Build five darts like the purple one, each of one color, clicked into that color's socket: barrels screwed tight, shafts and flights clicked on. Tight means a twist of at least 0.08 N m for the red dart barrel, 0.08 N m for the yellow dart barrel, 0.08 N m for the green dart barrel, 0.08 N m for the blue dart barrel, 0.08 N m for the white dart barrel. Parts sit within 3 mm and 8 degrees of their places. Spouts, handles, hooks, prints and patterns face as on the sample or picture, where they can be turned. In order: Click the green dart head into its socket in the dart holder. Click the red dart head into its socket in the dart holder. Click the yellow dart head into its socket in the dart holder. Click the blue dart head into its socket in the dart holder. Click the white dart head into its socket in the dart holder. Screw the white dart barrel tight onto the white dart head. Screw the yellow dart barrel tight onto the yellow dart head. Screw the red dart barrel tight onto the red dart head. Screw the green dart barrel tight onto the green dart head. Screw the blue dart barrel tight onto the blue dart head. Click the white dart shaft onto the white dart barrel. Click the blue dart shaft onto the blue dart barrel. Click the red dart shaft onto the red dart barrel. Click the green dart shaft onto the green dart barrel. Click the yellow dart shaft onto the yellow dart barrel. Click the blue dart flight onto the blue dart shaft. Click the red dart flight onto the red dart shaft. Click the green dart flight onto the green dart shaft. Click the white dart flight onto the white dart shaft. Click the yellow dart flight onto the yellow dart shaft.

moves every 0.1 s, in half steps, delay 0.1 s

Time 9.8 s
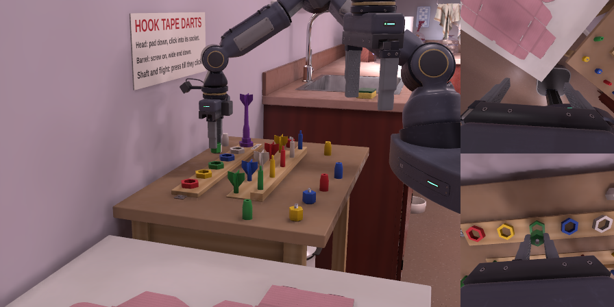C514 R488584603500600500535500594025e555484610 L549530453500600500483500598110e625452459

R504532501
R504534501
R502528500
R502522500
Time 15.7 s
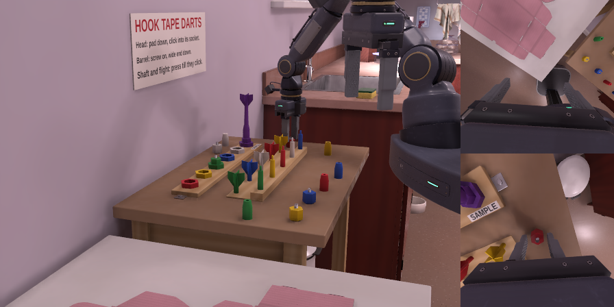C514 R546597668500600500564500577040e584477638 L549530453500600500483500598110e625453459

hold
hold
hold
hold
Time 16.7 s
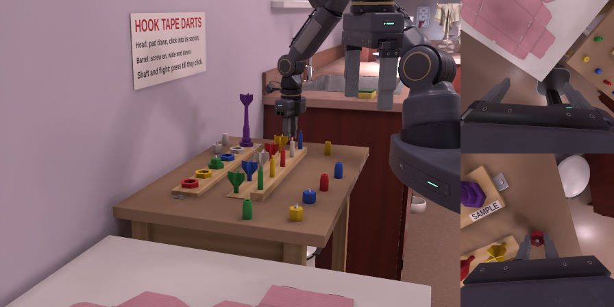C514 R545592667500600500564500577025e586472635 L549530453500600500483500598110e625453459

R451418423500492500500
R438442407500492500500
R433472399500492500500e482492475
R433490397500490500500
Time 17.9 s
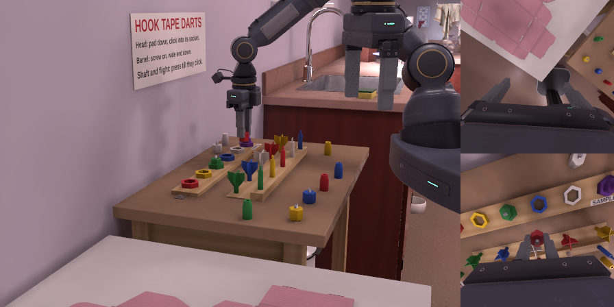C514 R504580607501600500549499587025e564475612 L549530453500600500483500598110e625452459

R433512401498492502500
R433510399498492500500
R433510399500492500500
R435508401500492502500
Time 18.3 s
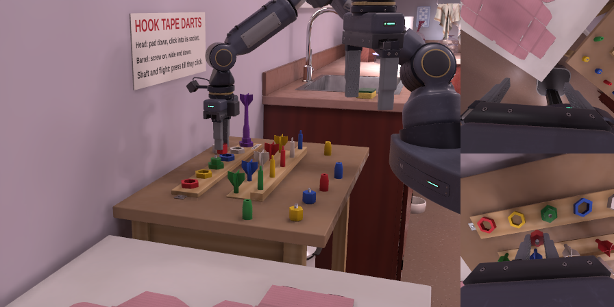C514 R489583586501600500543500590025e552484600 L549530453500600500483500598110e625452459

R438506405500490502500
R443504414500492502500
R457502436498494500500
R475500461498496500500
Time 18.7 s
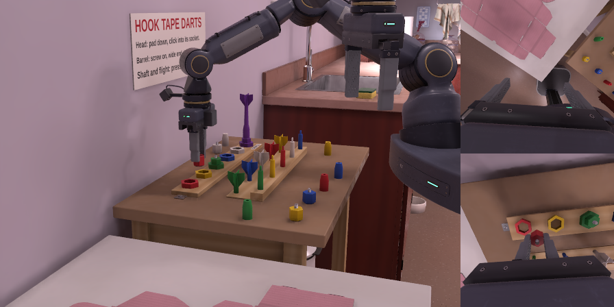C514 R477584568500600501538499593025e545493589 L549530453500600500483500598110e625452459

R489498484
hold
hold
hold
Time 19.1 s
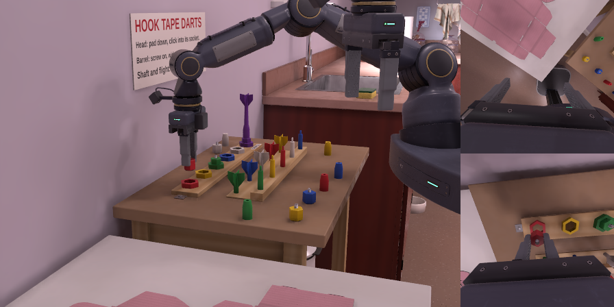C514 R473585562500600500536500593025e543498585 L549530453500600500483500598110e625452459

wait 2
R503500504
hold
R503498504
hold
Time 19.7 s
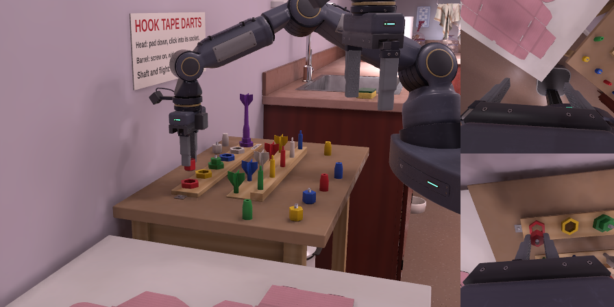C514 R473585563500600500536500593025e543498586 L549530453500600500483500598110e625452459

hold
R502516500
R502532500
R502534502
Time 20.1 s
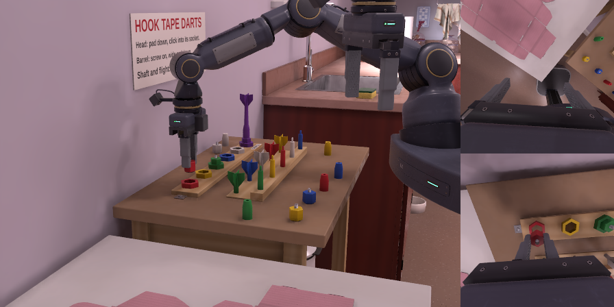C514 R473587563500600500536500593025e543498586 L549530453500600500483500598110e625452459

R502526502
R502522500
R502518500
R502520500
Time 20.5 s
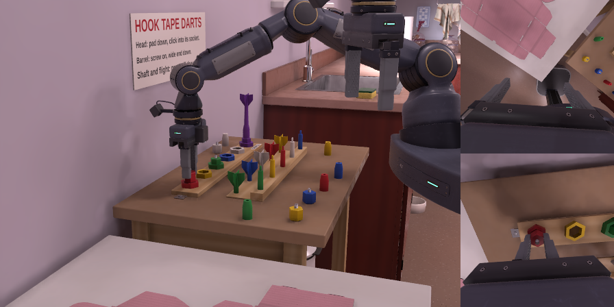C514 R473593563500600500536500593025e541502585 L549530453500600500483500598110e625452459

R502526502
R502532502
R502538502e495524505
R504532501
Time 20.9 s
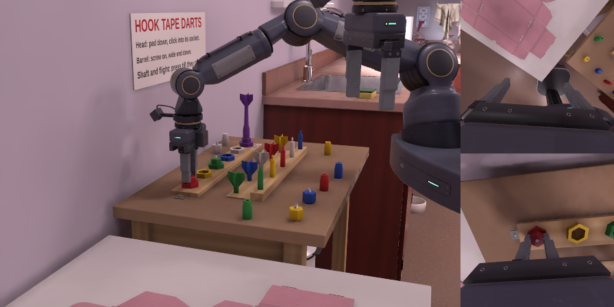C514 R473595563500600500536500593025e540504585 L549530453500600500483500599110e625452459

hold
hold
hold
R504514501
R504498501
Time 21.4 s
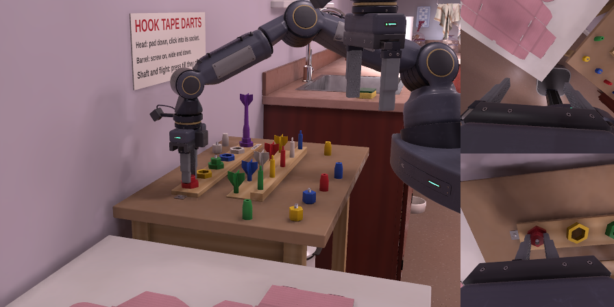C514 R473595563500600500536500593025e540504586 L549530453500600500483500598110e625452459

R504494501
hold
hold
hold
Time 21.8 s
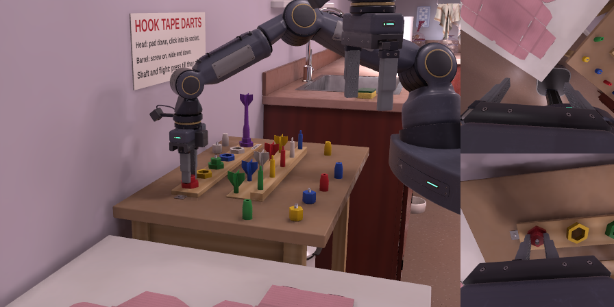C514 R473595563500600500536500593025e541503586 L549530453500600500483500598110e625452459

R502494502500500500515
hold
hold
hold
hold
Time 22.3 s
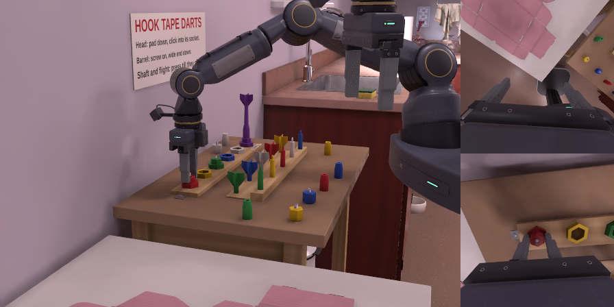C514 R473595563500600500536500593039e541503586 L549530453500600500483500598110e625452459

hold
R502496500
R502478500
R506458499
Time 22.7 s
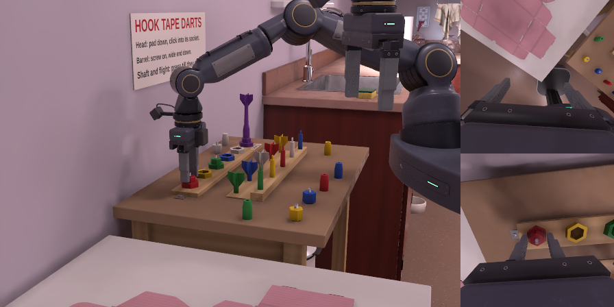C514 R473593563500600500536500593040e541502586 L549530453500600500483500598110e625452459

R516442489
R533440476
R557458454500502500500
R581484436500504500500
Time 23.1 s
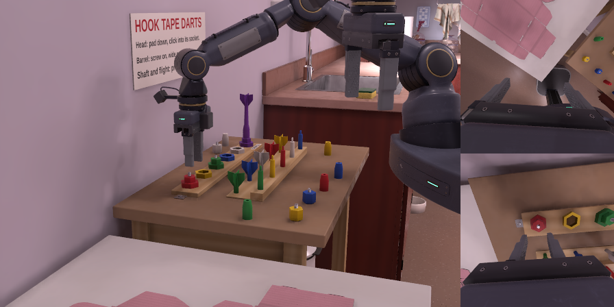C514 R480582558500600500537500593040e546491585 L549530453500600500483500598110e625452459

R595498426500504500500
R599500421500504500500
R601502421500504500500
R604508416500506500500e528468461
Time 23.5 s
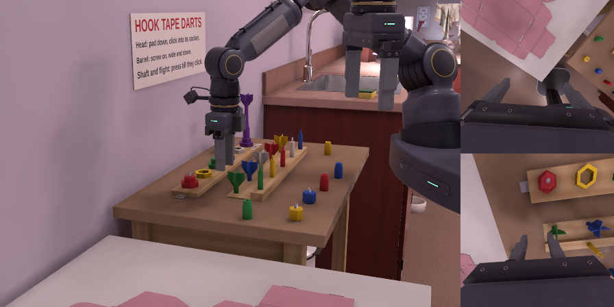C514 R500582541500600500539500592040e554480579 L549530453500600500483500598110e625452459

R601516421
R602526419500504498500
R597530423500504498500
R592530428500504498500
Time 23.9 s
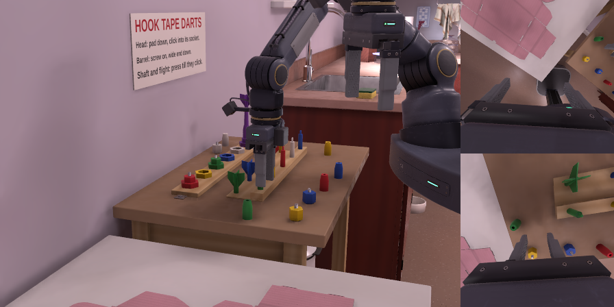C514 R519587525500600500542500591040e558476571 L549530453500600500483500598110e625452459

R569522448500504500500
R542514471
R522506486
hold
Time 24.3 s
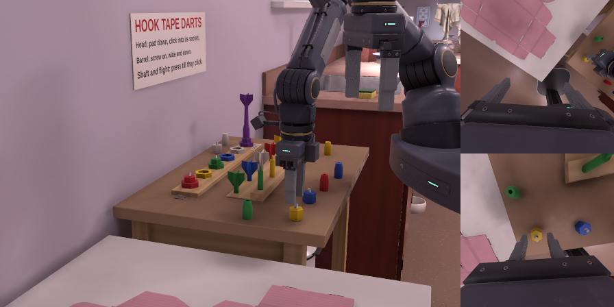C514 R532591515500600501544500590040e562476560 L549530453500600500483500598110e625452459

hold
hold
R500512500
R500524500500502500500
R500530502
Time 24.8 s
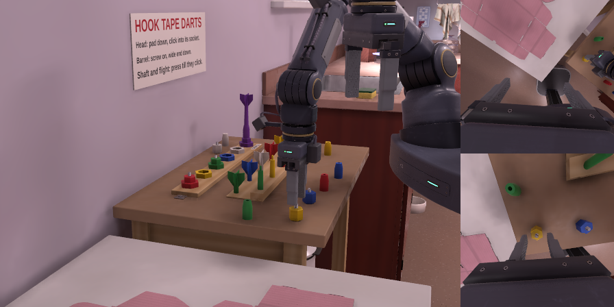C514 R531593515500600500544500590040e561477559 L549530453500600500483500598110e625452459

R500526502500500500460
R500516502
R500508502
hold
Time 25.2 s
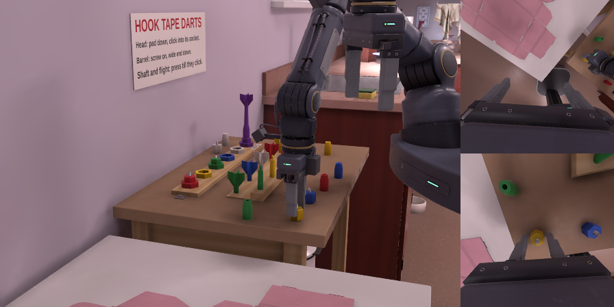C514 R531598515500600501545499589040e559480557 L549530453500600500483500598110e625452459

R502500502
hold
hold
hold
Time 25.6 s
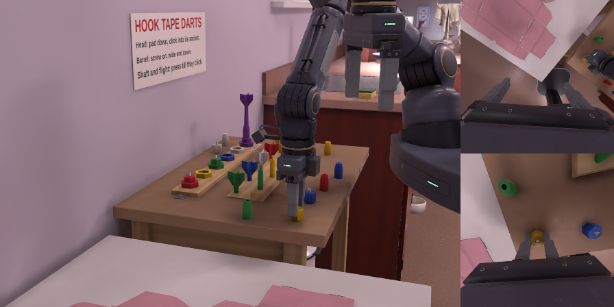C514 R531598515500600500545500589025e559480557 L549530453500600500483500598110e625452459

hold
R501488504
R497476509
R484458525
R469442546500498500500
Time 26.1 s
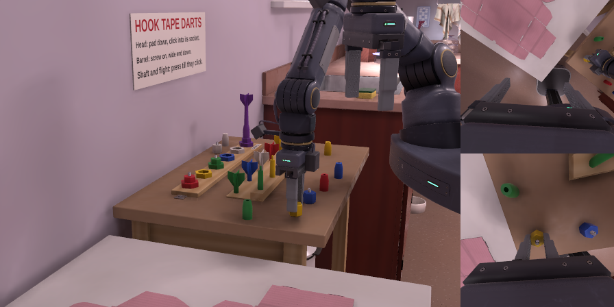C514 R530593517500600500545500590025e560477560 L549530453500600500483500598110e625452459

R450426569
R439424585500496500500e502474585
R432434594500496500500
R431450596500496500500
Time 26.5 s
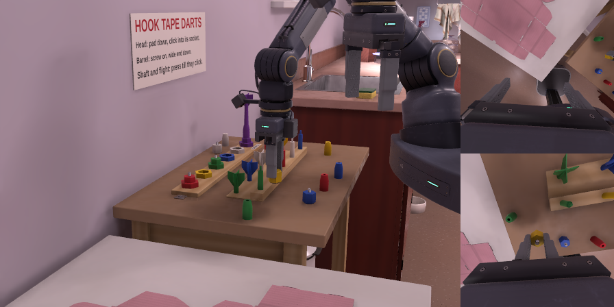C514 R519580531500600500543500590025e561472573 L549530453500600500483500598110e625452459

R432470594500496500500
R430486594500496500500
R430496594500496500500
R431498596
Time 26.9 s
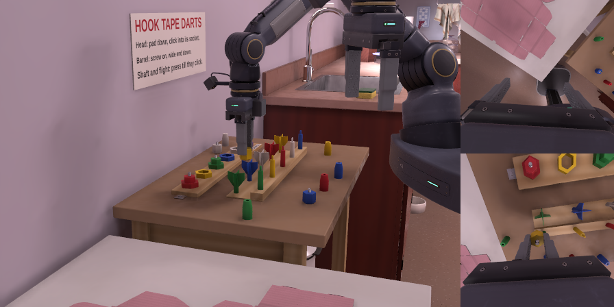C514 R504574551501600500540500592025e560472586 L549530453500600500483500598110e625452459

R432502594500496502500
R432508592500496502500
R436524590500496500500
R442542580
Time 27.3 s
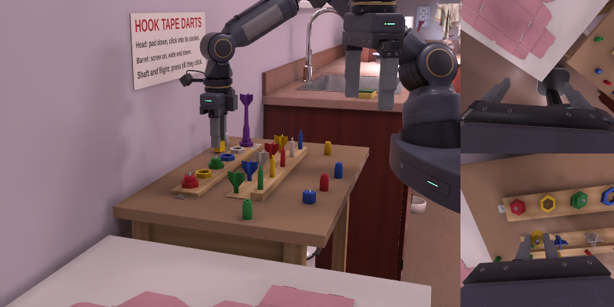C514 R489576572500600500537500593025e555479594 L549530453500600500483500598110e625452459

R457544560500498502500
R476534536
R490518516502498502500
hold
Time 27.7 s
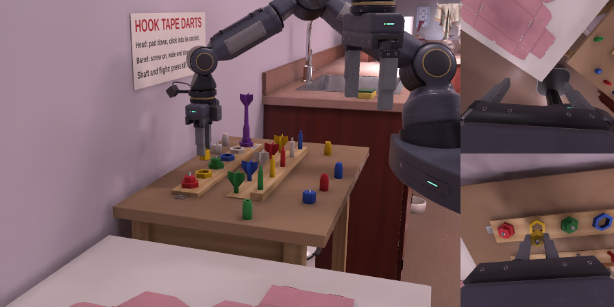C514 R481585583500600500536500593025e548489599 L549530453500600500483500598110e625452459

hold
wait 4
R502498498
hold
hold
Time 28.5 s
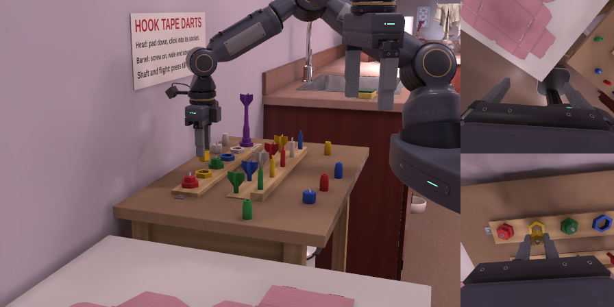C514 R481585583500600500536500593025e548489598 L549530453500600500483500598110e625452459

hold
R502514500
R500530500
R500534502
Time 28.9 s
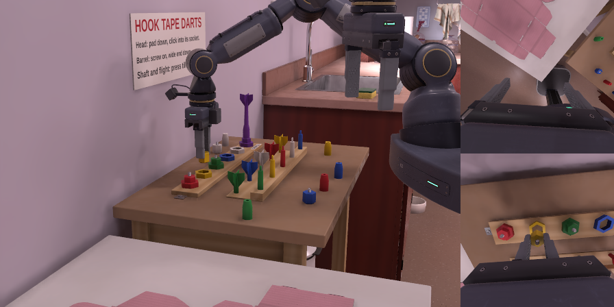C514 R481588582500600500536500593025e547491598 L549530453500600500483500598110e625452459

R500528502
R502524502
R502520502
R504520501
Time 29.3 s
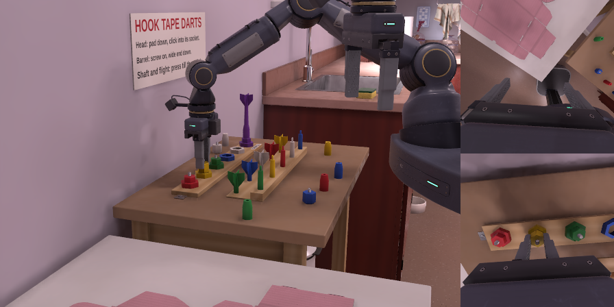C514 R480593583500600500536500593025e546494598 L549530453500600500483500598110e625452459

R502526500
R502532500
R502538500
R502536500
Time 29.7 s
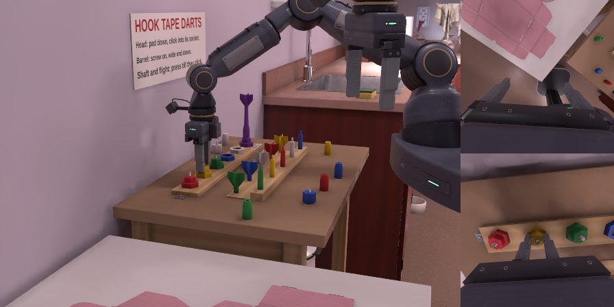C514 R480595583500600501536499593025e545495598 L549530453500600500483500599110e625452459

hold
hold
R502512500e499506508
R502496500
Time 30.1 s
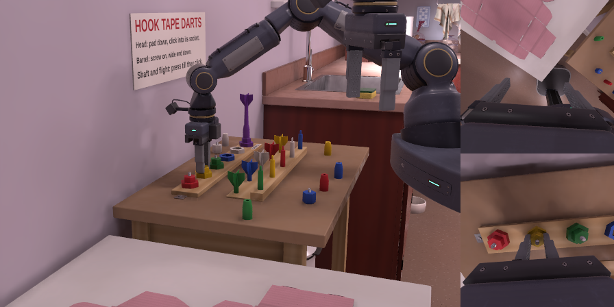C514 R480595583500600501536499593025e545495598 L549530453500600500483500598110e625452459

R502494500
R502492500
hold
hold
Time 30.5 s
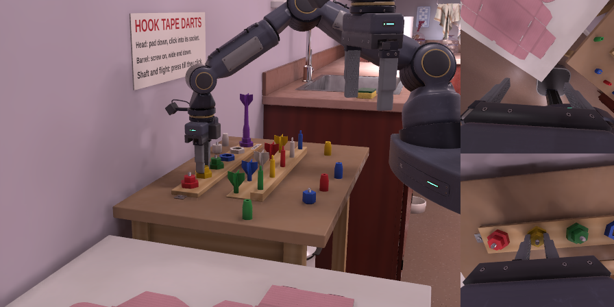C514 R480595583500600501536499593025e545495599 L549530453500600500483500598110e625452459

R502492500498500500515
hold
hold
hold
R504500499
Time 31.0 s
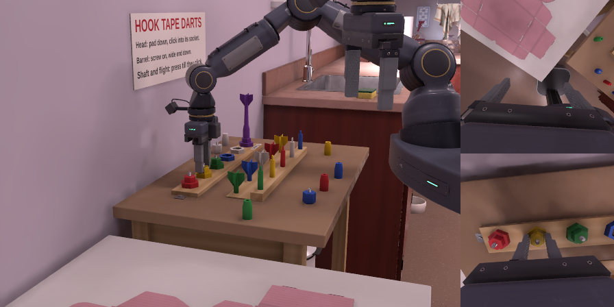C514 R480594583500600500536500593039e545494599 L549530453500600500483500598110e625452459

hold
R502498500
R502480500
R504456499
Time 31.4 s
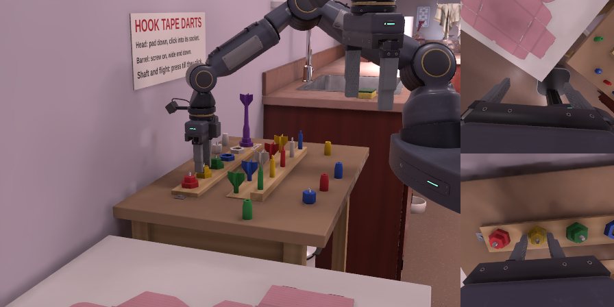C514 R480594583500600500536500593040e546494599 L549530453500600500483500598110e625452459

R517430491
R533416478500498500500
R562436459500494500500
R586464443500492500500
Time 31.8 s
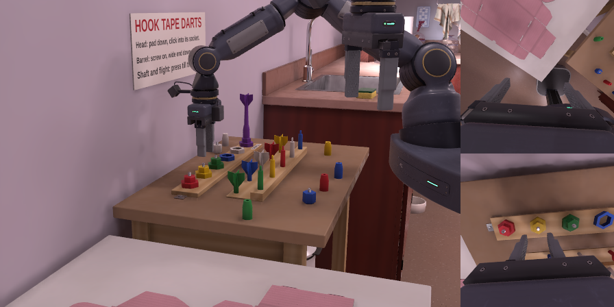C514 R484581580500600500535500594040e551486599 L549530453500600500483500598110e625452459

R601488433500492500500
R606496430500492500500
R610498427500492500500
R608498428500492498500
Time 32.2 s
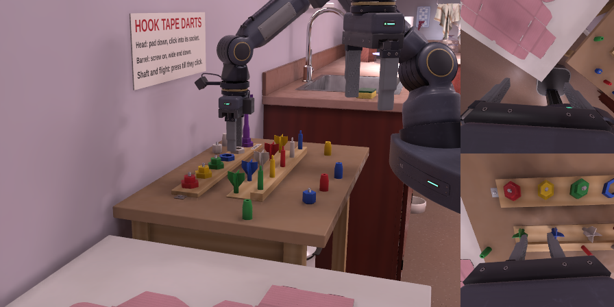C514 R506577565499600500529500596040e563470595 L549530453500600500483500598110e625452459

R608504428500492498500
R608514428500492500500
R606540430500492500500e505494457
R593562438500492498500
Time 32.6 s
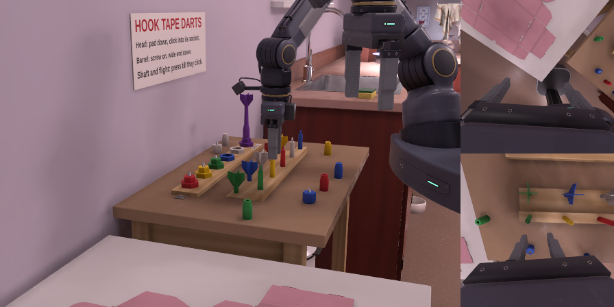C514 R529579549499600500523500597040e568465587 L549530453500600500483500598110e625452459

R574562454500494498500
R548544470
R522522486
R508506497
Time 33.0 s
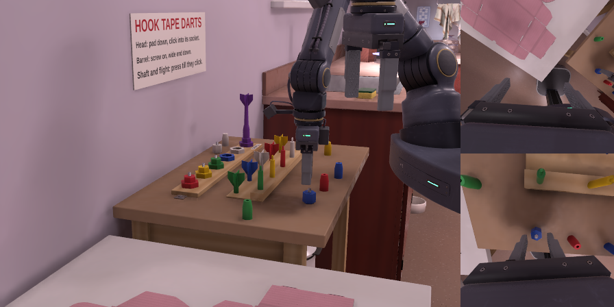C514 R542591540500600501520499598040e565467577 L549530453500600500483500598110e625452459

hold
R500498502500498500500
hold
hold
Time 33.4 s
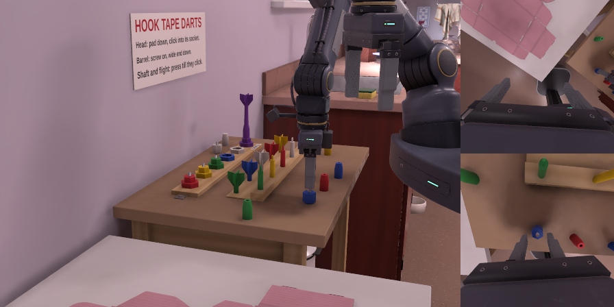C514 R542591540500600500519500598040e565468577 L549530453500600500483500598110e625452459

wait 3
R500500502
hold
hold
R502498502
hold
R502506502
R502520500
R502528500
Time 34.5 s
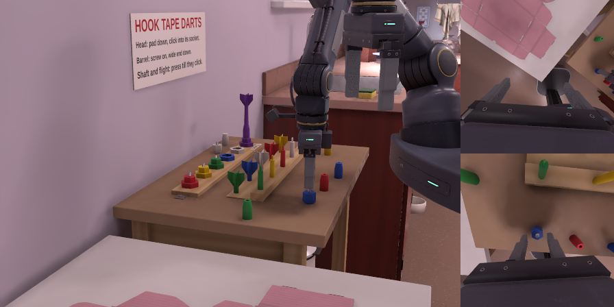C514 R542591540500600500519500598040e565468577 L549530453500600500483500598110e625452459

R500528502
R500522502498500500460
R502512502
R502504502500500500500
